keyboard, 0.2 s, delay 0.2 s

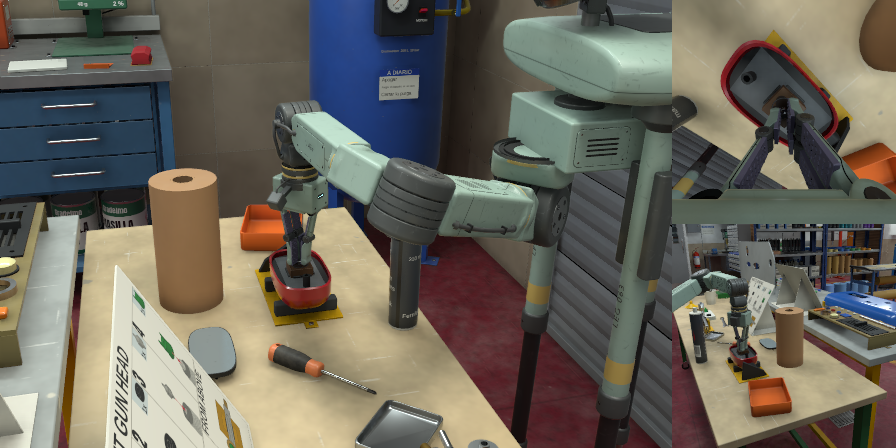R -59 595 1256, 0 100 0, -85 0 53, 7. Base. Camera 690, 0 39 92, 100 -1 0

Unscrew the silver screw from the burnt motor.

> z8
